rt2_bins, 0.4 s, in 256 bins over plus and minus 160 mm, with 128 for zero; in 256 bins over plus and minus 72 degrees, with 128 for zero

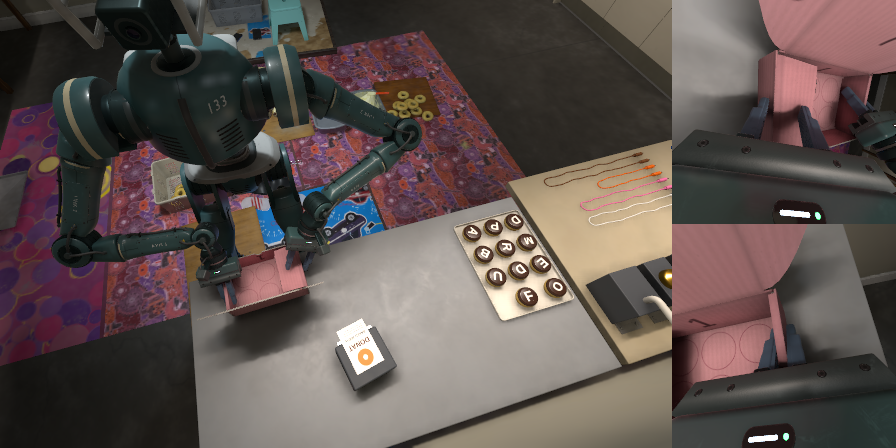R 381 -72 27, 67 4 -74, 7 -100 1, 9. L 338 137 69, 36 -43 -83, -10 -90 43, 42. Base. Camera 703 184 946, -47 9 -88, 23 97 -2

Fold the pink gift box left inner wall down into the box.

0 128 128 128 128 128 128 252 136 124 122 157 109 142 160 128 128 128
